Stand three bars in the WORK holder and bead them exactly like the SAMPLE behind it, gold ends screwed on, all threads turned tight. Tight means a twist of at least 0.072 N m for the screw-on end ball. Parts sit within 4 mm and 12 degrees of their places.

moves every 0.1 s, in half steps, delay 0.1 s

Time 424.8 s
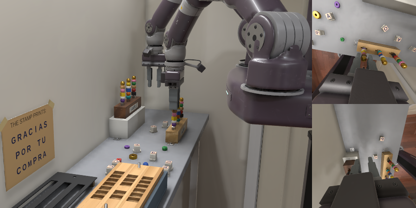C514 R501575611500600500599500484026e538470575 L518584554500600500513500599022e539483503

L502498498498392500500
L502498498498392500500
L502498498500390500500
L502498498500390500500
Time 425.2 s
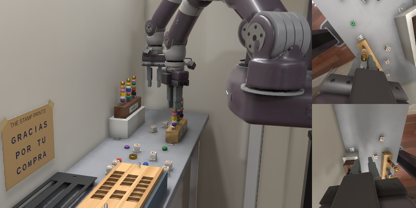C514 R501574611500600500599500484026e538470575 L518584554500600500435501576022e539483503

L500498498500390500500
L502498498498398500478
L502498498498438500500
L502498500500480500500
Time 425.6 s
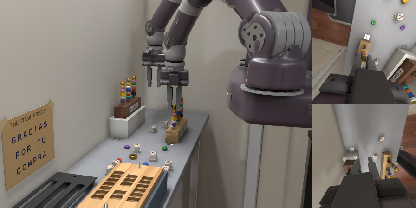C514 R501574611500600500599500484026e538470575 L518584554501600500400501504015e539483503

hold
L502498498
hold
hold
L502498498502544502500
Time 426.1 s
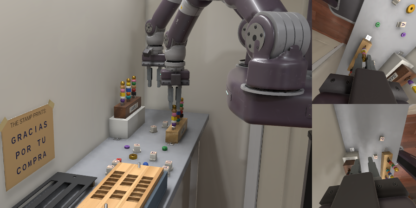C514 R501574611500600500599500484026e538470575 L518584554500600500400500496015e539483503

L502498498502588502500
L501498496502602502500
L502498498502604500500
L502498498500604500500
